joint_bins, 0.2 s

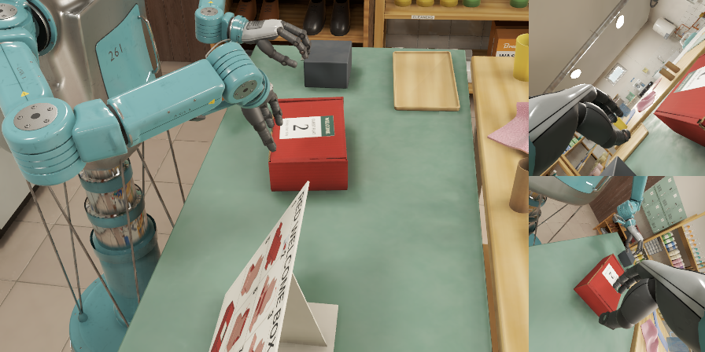R joints 86 53 -80 102 112 -59 -66, 477 -159 1050, 26 11 -96, -21 98 5, 53, tips 15 13 125, 21 80 125, 4 80 125. L joints 34 61 -74 140 -41 -74 85, 440 212 1000, 72 5 -70, -70 11 -71, 26, tips 15 -26 124, 21 -68 125, 4 -68 125. Torso joints 350. Base. Camera 752 -1055 1690, -25 75 -62, 96 26 -7

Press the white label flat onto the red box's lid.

126 134 131 124 133 123 118 141 128 128 128 128 128 128 128 128 128 128 128 128 128 128 128 128 71 128 128 128 128 128 128 128 128 128 128 128 128 128
